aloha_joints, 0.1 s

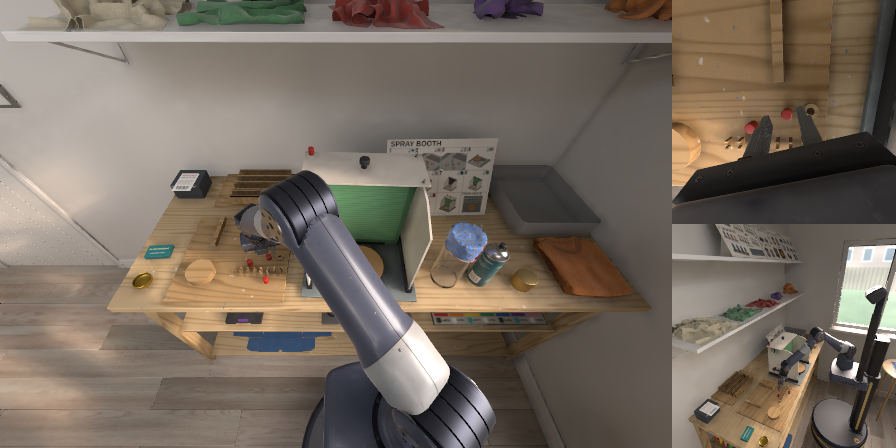R joints -42 64 64 -10 40 -146, 533 394 64, 25 7 -97, 26 -97 0, 37. Torso joints 583. Base. Head 0 49. Camera 19 155 786, 66 0 -75, 0 -100 0
[-0.735, 1.108, 1.109, -0.179, 0.699, -2.543, 0.33, 0.583, 0.000, 0.000, 0.000, 0.001, 0.849]

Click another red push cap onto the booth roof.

[-0.735, 1.143, 1.110, -0.187, 0.664, -2.532, 0.33, 0.583, 0.000, 0.000, 0.000, 0.002, 0.850]
